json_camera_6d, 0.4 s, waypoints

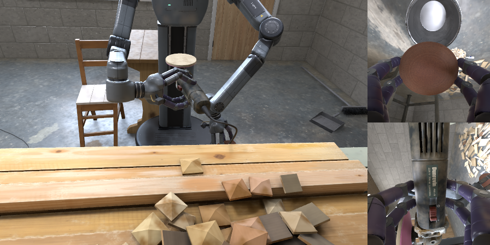R 20 -129 972, 93 -7 36, -15 82 55, 58, tips 22 -36 175, 22 42 175, -22 42 175, -22 -36 175. L 219 128 1361, 32 87 38, 39 -49 78, 113, tips 22 67 176, 22 -66 176, -22 -65 176, -22 65 176. Camera 1420, 4 -82 -57
{"right": {"position": [0.020, -0.129, 0.972], "rotation": [0.335, 0.563, -0.755, -0.146, 0.823, 0.549], "gripper": 0.058, "thumb": [0.022, -0.036, 0.175], "index": [0.022, 0.042, 0.175], "middle": [-0.022, 0.042, 0.175], "ring": [-0.022, -0.036, 0.175]}, "left": {"position": [0.219, 0.128, 1.361], "rotation": [-0.864, 0.103, 0.493, 0.388, -0.488, 0.782], "gripper": 0.113, "thumb": [0.022, 0.067, 0.176], "index": [0.022, -0.066, 0.176], "middle": [-0.022, -0.065, 0.176], "ring": [-0.022, 0.065, 0.176]}}

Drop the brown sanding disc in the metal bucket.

{"right": {"position": [0.020, -0.133, 0.970], "rotation": [0.335, 0.567, -0.752, -0.143, 0.820, 0.554], "gripper": 0.043, "thumb": [0.022, -0.014, 0.167], "index": [0.022, 0.001, 0.162], "middle": [-0.022, 0.001, 0.162], "ring": [-0.022, -0.001, 0.162]}, "left": {"position": [0.225, 0.208, 1.420], "rotation": [-0.789, 0.082, 0.608, 0.511, -0.461, 0.725], "gripper": 0.098, "thumb": [0.022, 0.066, 0.177], "index": [0.022, -0.062, 0.177], "middle": [-0.022, -0.061, 0.177], "ring": [-0.022, 0.059, 0.176]}}
